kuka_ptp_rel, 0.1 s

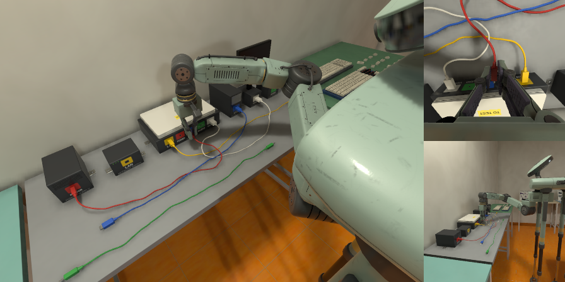R joints 50 103 -77 107 105 -97 67, 692 44 84, 3 0 -100, 12 99 0, 12. Torso joints 561. Base. Camera 136 326 591, 62 -41 -67, -60 -80 -6

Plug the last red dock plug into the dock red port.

PTP_REL {A1 -0.81, A2 -0.71, A3 -0.97, A4 -0.06, A5 -0.96, A6 0.64, A7 -1.49}
GRIP(0.0)
